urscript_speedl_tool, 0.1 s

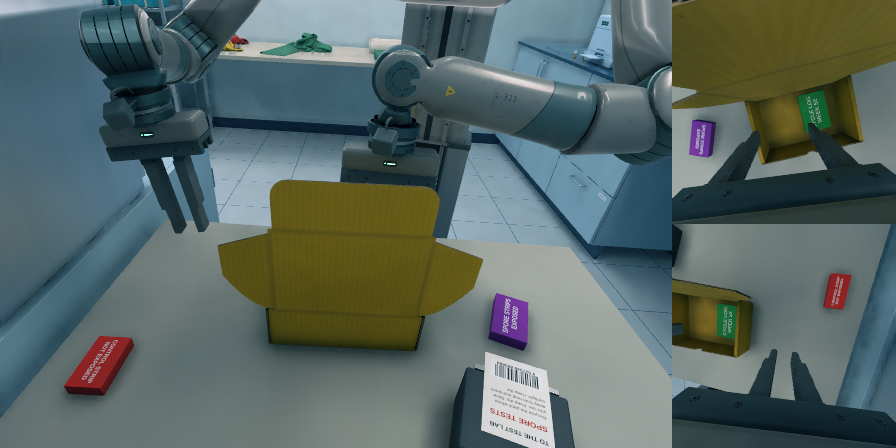R -215 327 489, 14 99 0, -99 14 4, 26. L 80 354 464, -2 99 -11, -99 -1 12, 87. Base. Camera 488, 2 55 84, 100 -4 0

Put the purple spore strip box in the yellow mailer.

speedl(in_tool([0.000, 0.000, 0.000, 0.00, 0.00, 0.00]), a=5) # right
rq_move(204) # right
speedl(in_tool([-0.062, -0.237, -0.008, -0.02, 0.00, 0.27]), a=5) # left
rq_move(80) # left
set_base([0.000, 0.000, 0.00])
